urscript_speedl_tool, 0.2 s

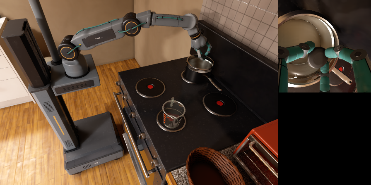R 414 572 937, 56 83 1, 43 -28 -86, 27, tips 0 -28 146, 8 5 140, -24 14 147. Camera 1656, 0 69 72, 100 0 0

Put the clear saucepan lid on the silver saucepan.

speedl(in_tool([-0.002, -0.014, 0.020, 0.00, 0.00, 0.00]), a=5)
rq_move(233)
set_thumb([0.000, 0.000, 0.000])
set_index([0.000, 0.000, 0.000])
set_middle([0.000, 0.000, 0.000])
